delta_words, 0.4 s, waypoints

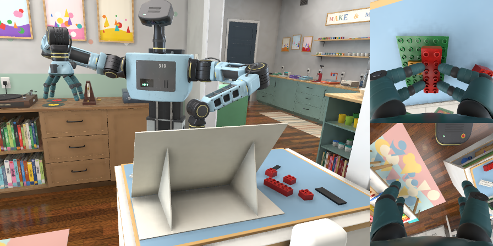R -466 187 993, 0 100 0, 98 0 -17, 112, tips 19 -66 131, 19 66 131, -19 66 131, -19 -66 131. L 53 425 911, 0 100 0, 100 0 9, 20, tips 19 18 109, 19 -18 109, -19 -18 109, -19 18 109. Base. Camera 460, 1 27 96, 100 -3 0

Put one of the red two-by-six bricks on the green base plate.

R right 1 tipaway 0 L left 2 down 5 near 1 ccw 1 close 15t500495497i500507496m500509494r500492495 B500500499
